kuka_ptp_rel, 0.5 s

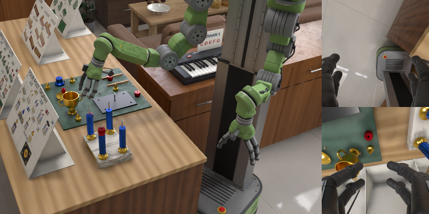R joints 31 2 33 83 140 116 54, 523 -465 937, 33 -21 -92, 55 83 0, 43, tips 18 -29 147, 18 29 146, -18 29 146, -18 -29 147. L joints 10 -34 61 87 119 149 -161, 383 252 908, 0 0 -100, 0 -100 0, 126, tips 18 74 147, 18 -74 147, -18 -74 147, -18 74 147. Torso joints 760. Base. Camera 1532 731 1956, -65 -49 -58, -63 78 4

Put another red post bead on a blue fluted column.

R: PTP_REL {A1 1.85, A2 0.39, A3 -9.42, A4 -3.31, A5 8.87, A6 -18.18, A7 8.85}
R: GRIP(43.1)
